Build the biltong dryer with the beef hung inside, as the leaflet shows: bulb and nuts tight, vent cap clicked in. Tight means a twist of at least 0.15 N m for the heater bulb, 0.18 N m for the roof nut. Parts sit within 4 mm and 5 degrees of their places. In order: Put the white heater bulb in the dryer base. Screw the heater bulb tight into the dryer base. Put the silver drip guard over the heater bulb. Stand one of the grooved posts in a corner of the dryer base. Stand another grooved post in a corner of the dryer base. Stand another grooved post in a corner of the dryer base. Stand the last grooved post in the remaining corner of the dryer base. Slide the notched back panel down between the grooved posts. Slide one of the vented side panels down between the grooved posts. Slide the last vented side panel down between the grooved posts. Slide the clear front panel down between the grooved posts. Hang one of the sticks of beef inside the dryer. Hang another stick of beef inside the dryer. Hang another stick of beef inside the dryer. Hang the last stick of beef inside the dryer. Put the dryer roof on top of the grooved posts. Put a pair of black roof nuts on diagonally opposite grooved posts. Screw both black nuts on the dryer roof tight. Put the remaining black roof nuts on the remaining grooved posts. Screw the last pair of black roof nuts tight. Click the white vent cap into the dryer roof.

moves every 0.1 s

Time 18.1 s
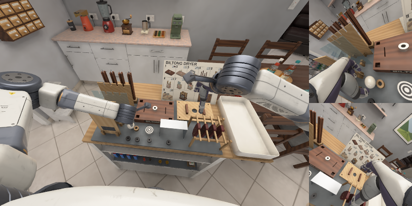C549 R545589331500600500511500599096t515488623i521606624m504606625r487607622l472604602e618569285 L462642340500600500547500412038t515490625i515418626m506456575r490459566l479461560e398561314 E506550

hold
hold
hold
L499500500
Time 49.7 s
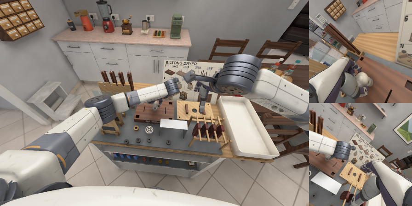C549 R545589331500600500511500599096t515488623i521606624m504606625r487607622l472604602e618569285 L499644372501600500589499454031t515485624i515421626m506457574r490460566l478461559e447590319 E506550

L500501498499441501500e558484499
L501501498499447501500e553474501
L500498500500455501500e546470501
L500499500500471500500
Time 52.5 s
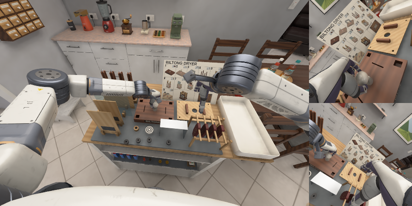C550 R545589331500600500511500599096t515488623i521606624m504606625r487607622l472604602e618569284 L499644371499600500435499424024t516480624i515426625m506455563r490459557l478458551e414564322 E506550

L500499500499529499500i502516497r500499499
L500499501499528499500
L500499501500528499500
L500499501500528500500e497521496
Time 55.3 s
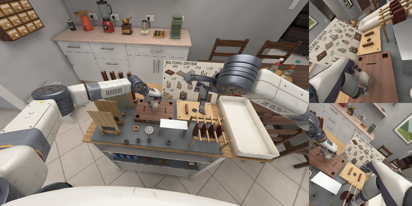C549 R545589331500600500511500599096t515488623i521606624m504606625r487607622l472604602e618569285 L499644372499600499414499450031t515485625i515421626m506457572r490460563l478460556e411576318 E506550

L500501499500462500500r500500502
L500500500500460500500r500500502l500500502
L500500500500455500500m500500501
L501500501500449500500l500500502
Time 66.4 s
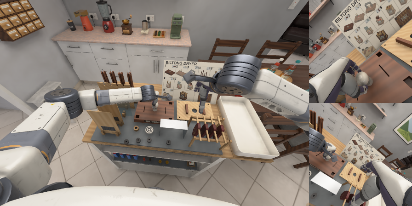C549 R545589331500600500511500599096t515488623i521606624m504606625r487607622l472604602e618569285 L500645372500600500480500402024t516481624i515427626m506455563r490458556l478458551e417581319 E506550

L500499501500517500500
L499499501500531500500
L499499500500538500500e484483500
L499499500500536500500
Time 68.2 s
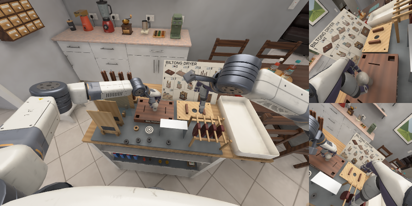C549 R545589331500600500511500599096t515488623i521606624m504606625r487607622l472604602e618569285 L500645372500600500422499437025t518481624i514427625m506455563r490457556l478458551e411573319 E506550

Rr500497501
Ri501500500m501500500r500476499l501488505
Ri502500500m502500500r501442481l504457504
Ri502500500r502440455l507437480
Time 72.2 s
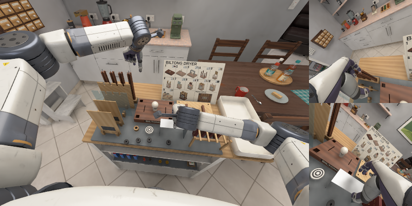C549 R525629332501600505511495599066t515506624i524588625m506588625r490540566l479539560e604591288 L474586390500600500556500417038t515490625i515417626m506457574r490460566l478461560e418538323 E506550

L480500514500465501500
L480500515500465501500
L480501514500467500500
L481502514500468500500
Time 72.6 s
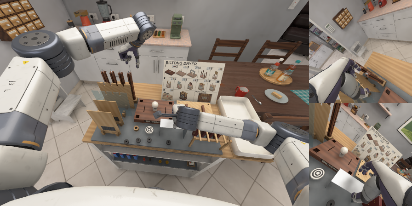C549 R525629332501600505511495599066t515506624i524588625m506588625r490540566l479539560e604591288 L467586396500600500587500451038t515490625i515417626m506457574r490460566l478461560e428539326 E506550

L483505512500471501500
L486509511500475501500
L489513508500480501500
L493517505500488500500
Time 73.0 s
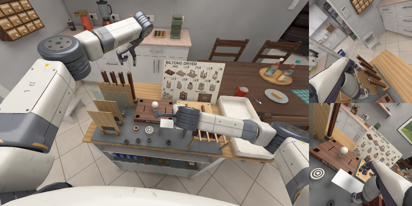C549 R525629332501600505511495599066t515506624i524588625m506588625r490540566l479539560e604591288 L461589400500600499599500484038t515490625i515417626m506457574r490460566l478461560e439543327 E506550

L497517502500494500500
L498511501
hold
R500500500
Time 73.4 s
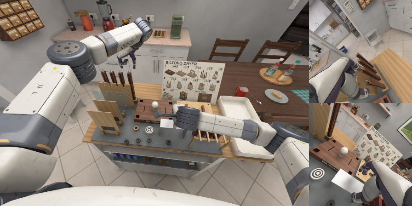C549 R525629332501600505511495599066t515506624i524588625m506588625r490540566l479539560e604591288 L460594400500600499599500489038t515490625i515417626m506457574r490460566l478461560e441546328 E506550

hold
L501500500
hold
hold
L500501499
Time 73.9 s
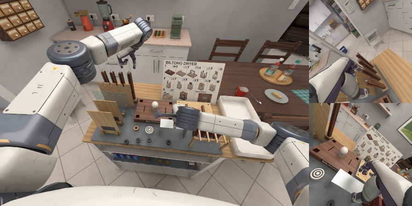C549 R525629332501600505511495599066t515506624i524588625m506588625r490540566l479539560e604591288 L460594400500600499599500489038t515490625i515417626m506457574r490460566l478461560e441546328 E506550

hold
hold
hold
R500510499
R500520499
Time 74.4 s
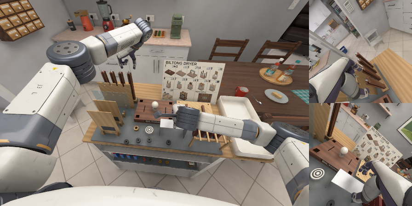C549 R525629332500600505511495599066t515506624i524588625m506588625r490540566l479539560e604592287 L460594400500600499599500489038t515490625i515417626m506457574r490460566l478461560e440546328 E506550

R500528498
R500527499
R500524499
R500519500
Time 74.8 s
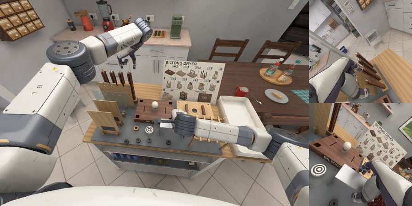C549 R525640332501600505511495599066t515506624i524588625m506587625r490540566l479539560e604596284 L460594400500600499599500489038t515490625i515417626m506457574r490460566l478461560e440546328 E506550

R500511500
R500505500
hold
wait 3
R501500500
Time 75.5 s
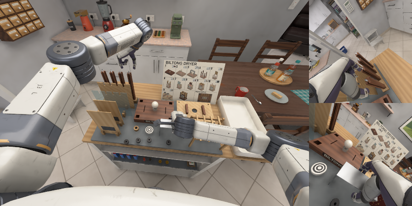C549 R525643332501600505511495599066t515506624i524588625m506587625r490540566l479539560e604597283 L460594400500600499599500489038t515490625i515417626m506457574r490460566l478461560e440546328 E506550

hold
R501500500
Re500497502
hold
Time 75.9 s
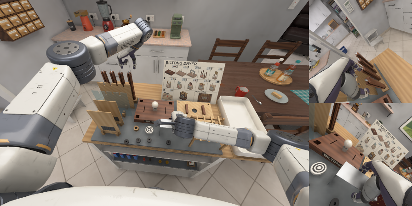C549 R526643332501600505511495599066t515506624i524588625m506587625r490540566l479539560e604597283 L460594400500600499599500489038t515490625i515417626m506457574r490460566l478461560e440546328 E506550

hold
Rt500512500i500488500m501488500
hold
Rt500512500i500488500m500488500
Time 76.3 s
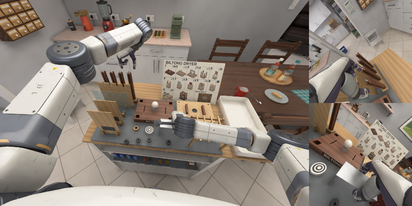C549 R526643332501600505511495599046t515516624i524577625m507577625r490540566l479539560e604596284 L460594400500600499599500489038t515490625i515417626m506457574r490460566l478461560e440546328 E506550

Rt500509500i500499500
Rt500497500m500495500
Rt500500499i499497499m500499499
Rt500504499i499493499m500498499r500500498l500501498
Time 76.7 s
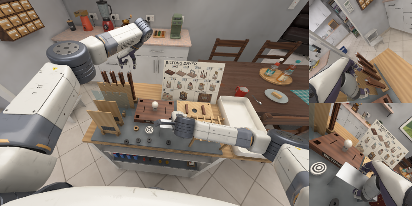C549 R526643332501600505511495599043t515516624i523576625m506573625r490540566l479539559e604596284 L460594400500600499599500489038t515490625i515417626m506457574r490460566l478461560e440546328 E506550

Ri500495500r500500497l501500497
Rt500507499i500496500m500497499l501500497
Ri500496500r500500497l501500498
Rm500497499r500500497l500500498
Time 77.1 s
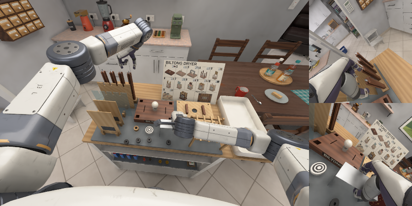C549 R526643332501600505511495599040t515519624i524575625m506572624r490540562l479539556e604596284 L460594400500600499599500489038t515490625i515417626m506457574r490460566l478461560e440546328 E506550

Rm500497500l500500498
Ri499495499r500500497l500500498
R500498500
R500490500
R500480500t501506500i500496500m500499500r499501499l500501499
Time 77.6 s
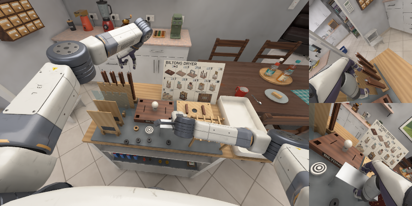C549 R526642332501600505511495599039t515518624i523574625m506570625r491540559l479539554e604596284 L460594400500600499599500489038t515490625i515417626m506457574r490460566l478461560e440546328 E506550

R499472501
R496468502
R488469507r500501499l500501499e488489518
R479474512e478491523
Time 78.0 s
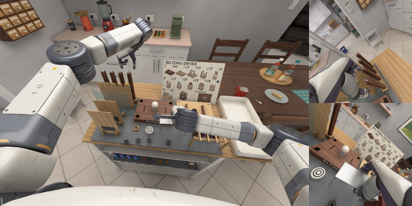C549 R524631333500600505511495599039t515519624i524575626m506570625r490541558l478541553e602593288 L460594400500600499599500489038t515490625i515417626m506457574r490460566l478461560e440546328 E506550

R468484519e468495526
R462494523e463500524
R459499525e458500523
R460500525501500500500e459500520 L500500500
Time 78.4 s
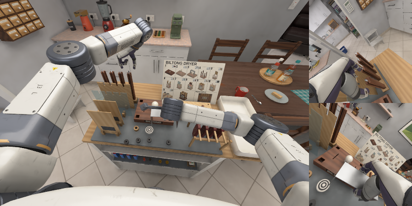C550 R511627341501600505511495599039t515519624i524575626m506570625r490541558l478541552e589592297 L460594400500600499599500489038t515490625i515417626m506457574r490460566l478461560e440546328 E506550

R464499528502500500500e463498517
R470499532504500500500e468496514
R481499535506500500500e478494510
R491499536508500499500e487494507
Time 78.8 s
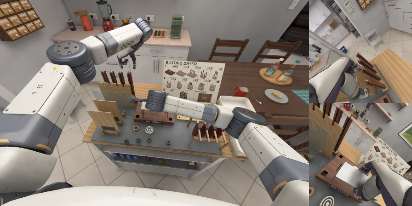C549 R499627353501600508511492599039t515519624i524575626m506570625r490541558l478541552e577590303 L460594400500600499599500489038t515490625i515417626m506457574r490460566l478461560e441546328 E506550

R500499537509500499500e494495505
R503500535509500499500e497496503
R504505526507500500500
R502509515
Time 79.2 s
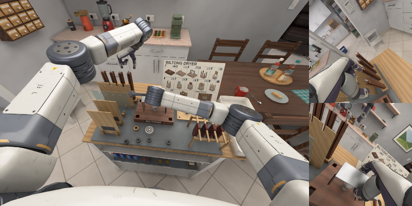C550 R499627366503598519511481598039t515519624i524575626m506570625r490541558l478541552e574589304 L460594400500600499599500489038t515490625i515417626m506457574r490460566l478461560e440546327 E506550

R501509505502500500500
hold
R500500500
hold
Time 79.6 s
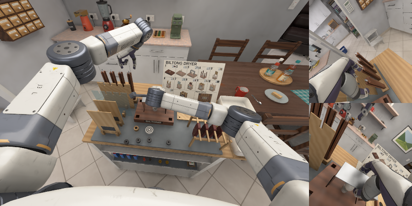C549 R499630368503598520511479597039t515519624i524575626m506570625r490541558l478541552e574590304 L460594400500600499599500489038t515490625i515417626m506457574r490460566l478461560e441546328 E506550

hold
R500501500500501501500
R500503499499502502500
R500503499498502503500
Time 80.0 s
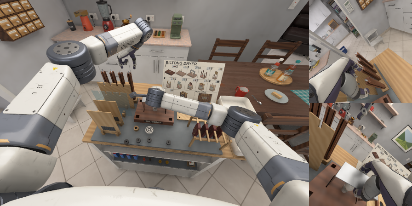C549 R499630368502598520512480597039t515519624i524575626m506570625r490541558l478541552e574590304 L460594400500600499599500489038t515490625i515417626m506457574r490460566l478461560e441546328 E506550

R500502500498502503500
hold
hold
hold
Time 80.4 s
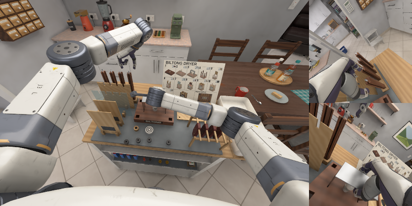C549 R499631368500598518515482597039t515519624i524575626m506570625r490541558l478541552e574591303 L460594400500600499599500489038t515490625i515417626m506457574r490460566l478461560e440546328 E506550

R500501499
R500503499500500499500
R500503499
R499502499
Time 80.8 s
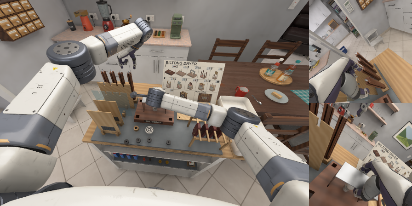C549 R499632368500598518514482597039t515519624i524575626m506570625r490541558l478541552e574591303 L460594400500600499599500489038t515490625i515417626m506457574r490460566l478461560e440546328 E506550

R500501499
R501501499
R501501500
R500501499
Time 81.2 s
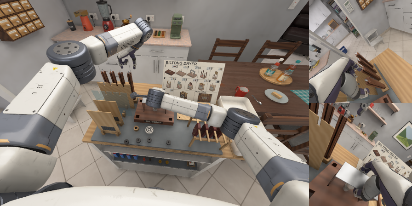C549 R500632368500598518514482597039t515519624i524575626m506570625r490541558l478541552e574592303 L460594400500600499599500489038t515490625i515417626m506457574r490460566l478461560e441546328 E506550

R499501498
R499500496
R500500496499500500500t502506499i499495499m499500500r500501500
R500500498498500500500
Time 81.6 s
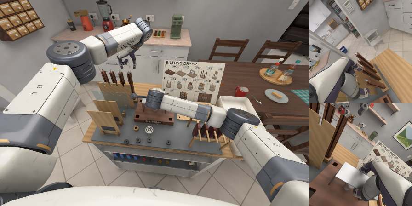C549 R499633366500598518514482597039t515519624i524574626m506570625r490542558l478541552e574592303 L460594400500600499599500489038t515490625i515417626m506457574r490460566l478461560e441546328 E506550

R501500503495500501500
R500500508493500501500m500499499
R501501509492500501500
R500502507494500501500
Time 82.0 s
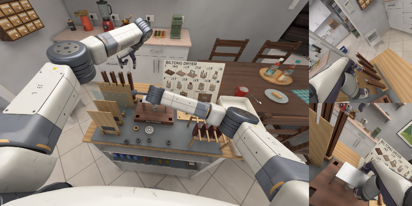C549 R499633368499600510514490598037t516520624i523574625m506569624r490542558l478541552e572591304 L460594400500600499599500489038t515490625i515417626m506457574r490460566l478461560e440546328 E506550

R501503505496500501500 L500500500
R501502504497500501500
R501501503
R500500501
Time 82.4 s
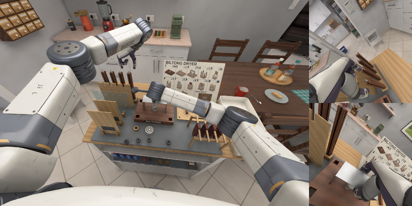C549 R500635370498600505515495599037t516520624i523574625m506569624r490542558l478541552e572591304 L460594400500600499599500489038t515490625i515417626m506457574r490460566l478461560e441546328 E506550

hold
Rt500505499
hold
R500503501
R500509502499500500500e498499501
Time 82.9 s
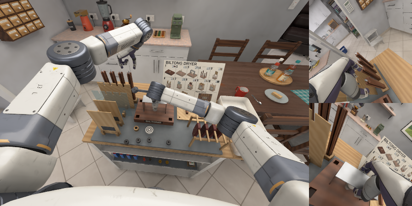C549 R500635370498600505515495599037t515520624i523574625m506569624r490542558l478541552e571591304 L460594400500600499599500489038t515490625i515417626m506457574r490460566l478461560e441546328 E506550

R501514503497500500500
R501514503497500500500
R501511502
hold
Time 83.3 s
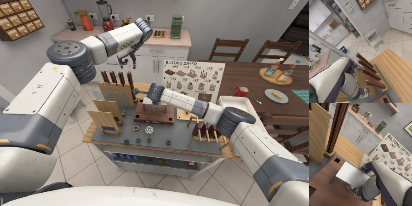C550 R500640371498600502515499599037t515520624i523574625m506569624r490542558l478541552e570592304 L460594400500600499599500489038t515490625i515417626m506457574r490460566l478461560e441546327 E506550

R500501500
hold
hold
hold
R500500500t500503500i500497500 L500509500
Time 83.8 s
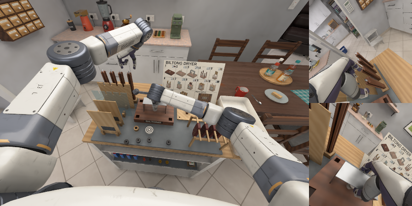C549 R500640371498600502515498599037t515520624i523574625m506569624r490542558l478541552e570592304 L460594400500600499599500489038t515490625i515417626m506457574r490460566l478461560e441546328 E506550

Rt500501500i500499500 L500519499501501500500e495506500
Rt500499500i500501500m500501500 L500529499
Rt500497500i500503500m500504500 L499531500
Rt500495500i500505500m500506500 L499528500
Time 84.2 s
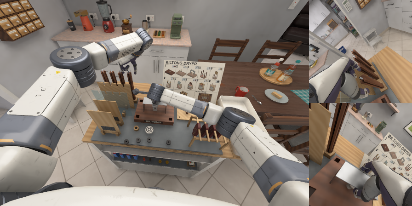C549 R500640371498600502515498599042t515518624i524577625m506572624r490542558l478541552e570592304 L460604400500600500599500488038t515490625i515417626m506457574r490460566l478461560e440549328 E506550

R500499500t500486501i500514500m500516501r500498503l500499503 L500521500
R500490500t500489501i500514500r500497504 L500512500
R500478500t500493500i500507500r500499506
R500462500m501504500l500500502
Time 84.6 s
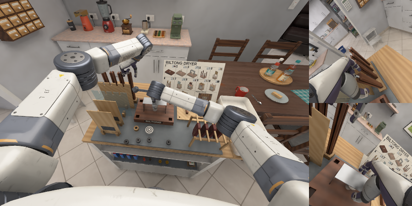C549 R500635371498600502515498599067t515506624i524589626m506586625r490540563l478540555e570590305 L460609400500600500599500488038t515490625i515417626m506457574r490460566l478461560e440553328 E506550

R501452499500499499500i500498500r500501503e505477509
R507451494499494499500r500500502l500500502
R516458489499488499500r500500502
R523475484499482500500l500500502
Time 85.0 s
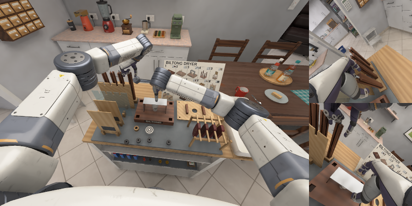C549 R504618368499600501504499600067t515506624i524588626m507588625r490540566l478540557e576583307 L460609400500600500599500488038t515490625i515417626m506457574r490460566l478461560e440553328 E506550

R528488481500479500500r500500501
R532498477500475500500l501500501
R536499474500472500500l501499501
R538500472499470500500
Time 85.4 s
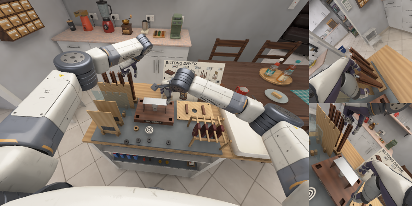C549 R516616359499600502471498596067t515506624i524588626m507588625r490540566l479540559e595582299 L460609400500600500599500488038t515490625i515417626m506457574r490460566l478461560e440553328 E506550

R539500471499469500500e553489467
R540500470499469500500
R540499471499469500500
R540500471499468500500
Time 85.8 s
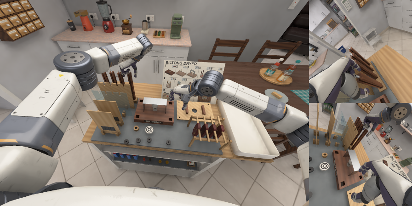C549 R531616348500600500435499576067t515506624i524588626m507588625r490540566l479539559e614578286 L460609400500600500599500488038t515490625i515417626m506457574r490460566l478461560e440553328 E506550

R539500472499469500500
R539500471500469500500
R539501471500469500500
R539502471499469500500
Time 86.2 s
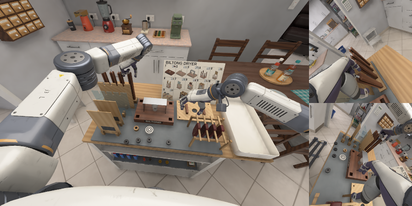C549 R546616336500600501410499543067t515506624i524588626m507588625r490540566l479539559e626574272 L460609400500600500599500488038t515490625i515417626m506457574r490460566l478461560e440553328 E506550

R538505473499470500500
R532514478499475500500
R524525483499481499500
R513528491499489499500
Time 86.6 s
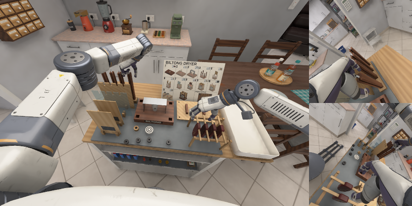C549 R557622328500600501401500513067t515506624i524588626m507588625r490540566l479539559e630573263 L460609400500600500599500488038t515490625i515417626m506457574r490460566l478461560e440553328 E506550

R506524496
R501514500499499500500
hold
R500501500
